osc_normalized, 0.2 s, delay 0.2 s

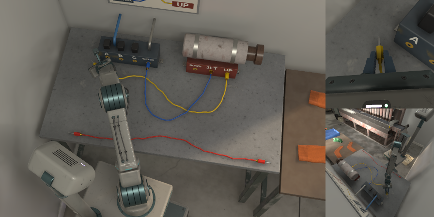R 609 417 933, 38 52 -77, 81 -59 0, 16. Base. Camera -250 -249 2743, 38 14 -91, 33 -94 -1

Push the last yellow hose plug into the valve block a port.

[-0.048, -0.042, -0.016, 0.013, -0.018, -0.148, 0.99, 0.000, 0.000, 0.000]
